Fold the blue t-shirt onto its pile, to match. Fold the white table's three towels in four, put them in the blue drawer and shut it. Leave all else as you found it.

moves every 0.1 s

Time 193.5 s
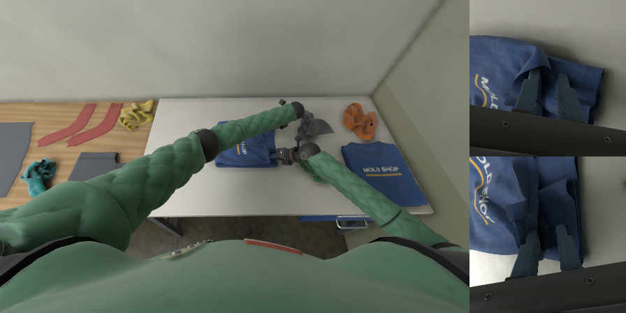C559 R545708372444575534581557508022e647651251 L539708424446580526582557492022e471630335 E500558

R498499499
R499499499
hold
hold
R507497499e506494505 L508497498
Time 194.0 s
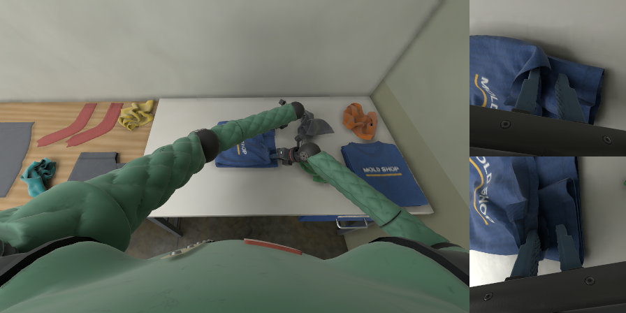C559 R545708372444575534581557509022e648651251 L540708424446580526582557492022e471631335 E500558

R515495498501499499505 L516495498500500500506
R524492498 L525491497500500499500
R529489497500499498507 L527487497501499498506
R522485495499500492500 L519482497501497492500
R511484494500500487500 L504478499502495487500
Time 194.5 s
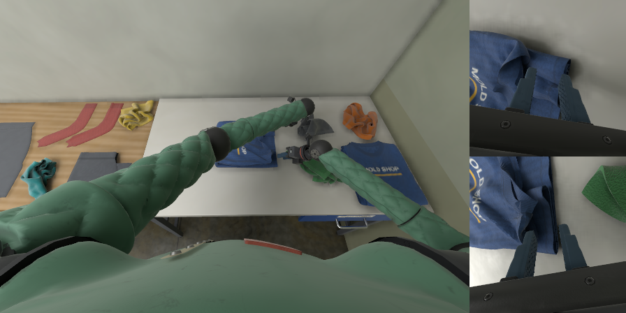C559 R556703371449579534586551510029e655643250 L550702423451584525586551495030e479627334 E500558

R503482494500500484500 L491475500502494484500e469505508
R501481493499500483504 L490473500503494484504e469505507
R503481493499500483500 L489474501503494484500
R505484491500500484500 L489476500502494484500
R506485490500501487500 L481477501501497487500
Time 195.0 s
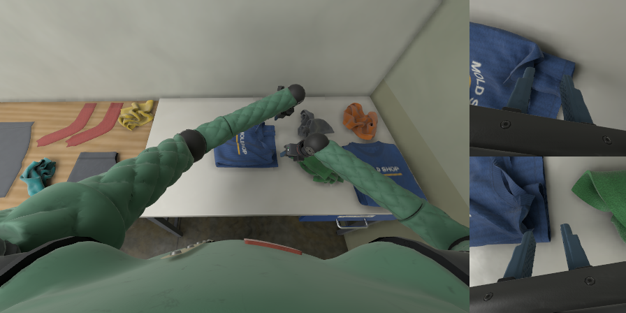C559 R560695367474591534597524509033e658640254 L547690424475593525597525506034e459633336 E500558

R504485488500503489500 L472478503500500490500
R502486488500503491500 L465482504500502491500
R501489489500503492500 L462486505500502492500
R501491491500502493500 L461489505500502494500
R501492491500502494500 L463490505500502495500e468500499
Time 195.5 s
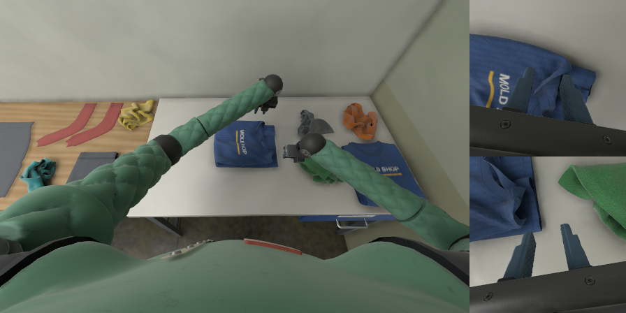C559 R562689362489593535599510505033e658640256 L529682427489596526599511503034e437638334 E500558

R502494491500502495500 L462492505500502495500e467500498
R502495492500502495500 L462493505500501495500e469501496
R500496492500502495500 L462496504500501495500e471502495
R500496492500502496500 L461496505500501495500
R500497493500501497500 L468497504500501496500
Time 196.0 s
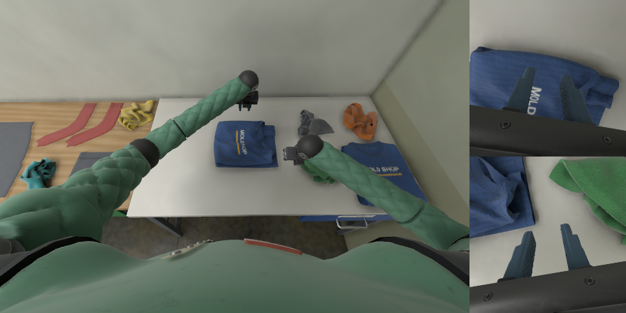C559 R563687359498594535600502501033e658640256 L509680429498596526600502501034e418639331 E500558

R500498495500501497500 L477497502500501497500
L489499500
R499499498 L495499500
hold
hold
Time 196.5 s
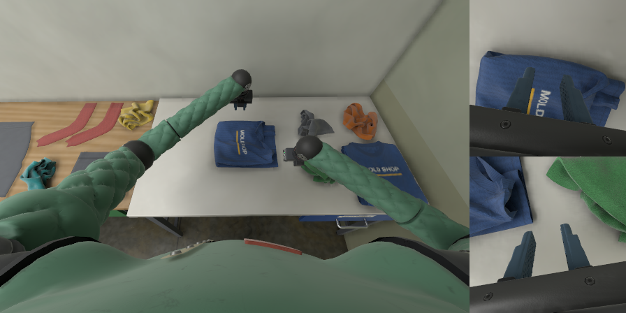C559 R563687358500594535600500500033e658641256 L505680430500596526600500500034e413640329 E500558

hold
hold
hold
R498498499 L498499498
hold
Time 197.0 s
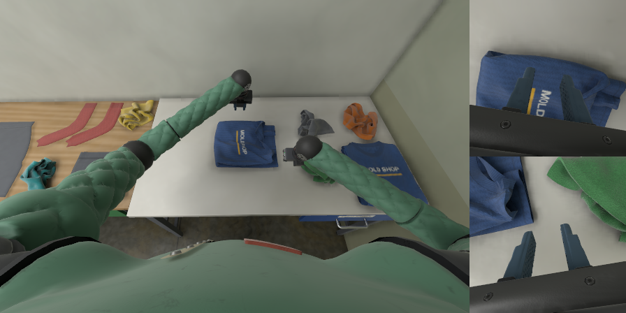C559 R563687358500594535600500500033e658641256 L505680430500596526600500500034e413640329 E500558

hold
hold
R490499500498500500500 L497498499498500500500
R478499501496500500503 L494499498497500500503
R465499503495500500500 L490500498495500500500
R457499505493500500505 L487502497493500500505
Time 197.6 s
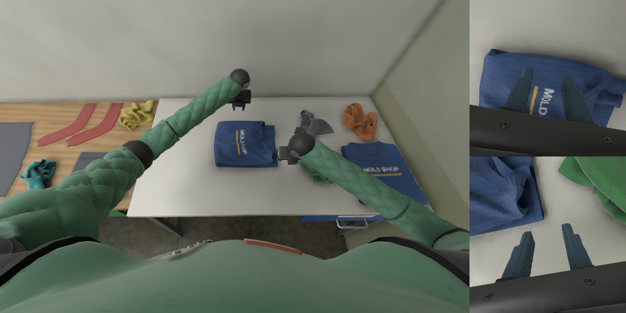C559 R555687359500595530600500500036e651646262 L503680430500598522600500500037e412640329 E500558

R453500506492500500500 L486502497493500500500
R452499506492500500500 L486504496493500500500
R454500505492500500500 L486505496493500500500
R454499505492500500505e456516535 L486505496493499500505
R452500506491500500500 L486506495492500500500
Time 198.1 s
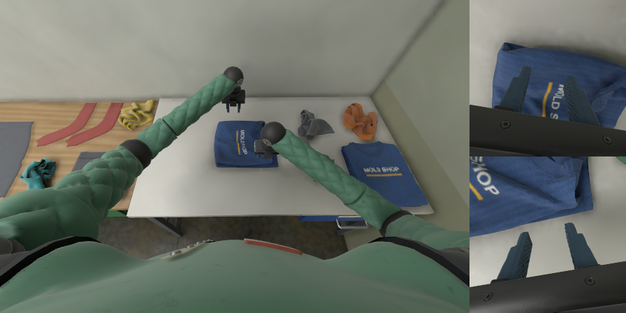C559 R531688362500599516600500500043e629658277 L496683428500600509600500500044e412639329 E500558

R453500507492500500500 L485507495492500500500
R452500506492500500500 L484508496493500500500
R454500507492500500504 L483509496493500500504
R453501507490500500500e457499537 L483510495492500500500
R454504507489500500500e470484548 L483511495491500500500
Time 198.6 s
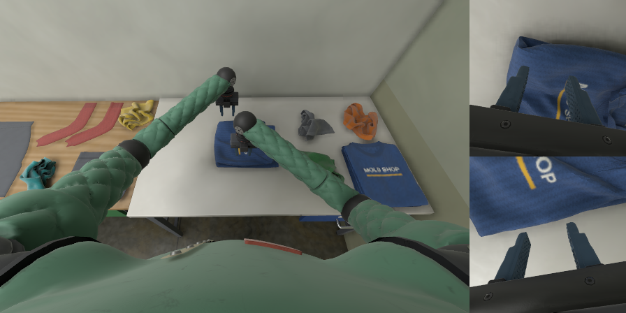C559 R507689365500600499600500500047e605663293 L489688426500600495600500500048e411639329 E500558

R457508508490500500500e479475554 L483512495491500500500
R457513508489500501505e477473553 L483514494491500500504
R460518508489500501500e468484538 L483516493491500500500
R462519508489500501500 L484517493491500500500
R469516505491500501500 L487514494493500500500
